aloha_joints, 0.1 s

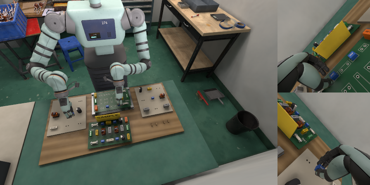R joints 29 43 -26 114 57 -100 75, 491 -229 94, 1 0 -100, 100 -1 1, 8, tips 13 29 104, 21 48 106, 6 50 105. L joints 32 14 -39 110 40 -117 88, 453 44 70, 2 0 -100, -100 2 -2, 16, tips 12 -24 104, 20 -53 105, 6 -53 105. Torso joints 312. Base. Camera 897 32 757, -57 17 -80, 23 97 5
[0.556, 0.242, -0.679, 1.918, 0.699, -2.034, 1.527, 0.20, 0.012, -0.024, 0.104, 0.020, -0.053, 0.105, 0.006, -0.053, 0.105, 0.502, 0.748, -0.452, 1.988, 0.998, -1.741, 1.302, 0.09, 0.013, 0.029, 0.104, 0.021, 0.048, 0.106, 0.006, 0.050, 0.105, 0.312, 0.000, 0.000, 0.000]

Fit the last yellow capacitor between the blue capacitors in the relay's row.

[0.512, 0.304, -0.628, 2.031, 0.772, -2.100, 1.525, 0.22, 0.012, -0.024, 0.104, 0.020, -0.054, 0.105, 0.006, -0.055, 0.105, 0.498, 0.652, -0.530, 2.108, 0.969, -1.940, 1.503, 0.00, 0.014, 0.040, 0.101, 0.019, 0.042, 0.104, 0.005, 0.046, 0.104, 0.312, 0.000, 0.000, 0.000]
